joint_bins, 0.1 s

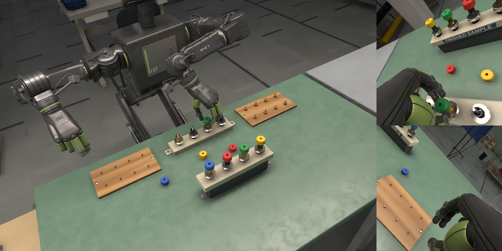R joints 72 93 -44 105 95 -81 5, 401 -465 147, -1 0 -100, 99 15 -1, 25, tips 15 27 125, 23 66 125, 6 67 125, -10 41 66, -21 38 59. L joints 109 2 -97 90 75 -100 113, 480 -46 80, 0 0 -100, -88 -48 0, 27, tips 15 -27 124, 23 -68 125, 6 -69 125, -10 -40 66, -21 -39 60. Torso joints 277. Base. Camera 1113 -468 743, -65 35 -67, 55 83 -10

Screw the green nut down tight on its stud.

128 128 128 128 128 128 128 66 128 128 128 128 128 128 128 128 128 128 128 128 128 128 128 128 128 128 128 128 127 129 53 128 127 128 128 129 128 128 129 128 128 128 128 128 128 128 128 128 128 128
